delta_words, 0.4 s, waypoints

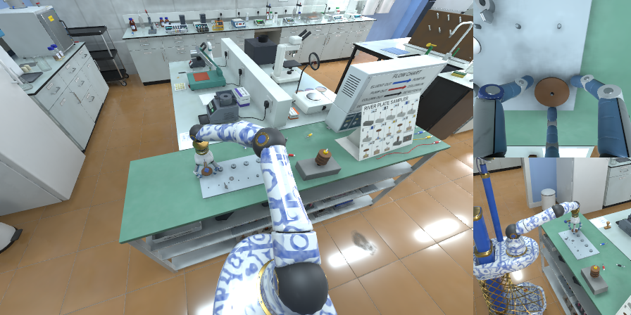R -154 706 552, 1 100 1, -97 0 24, 68, tips 0 -42 146, 36 21 147, -36 21 146. Base. Camera 732, 0 74 67, 100 0 0

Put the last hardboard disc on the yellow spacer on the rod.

R right 0 tipaway 0 close 10t500506500i496497500m504498500 B500500500
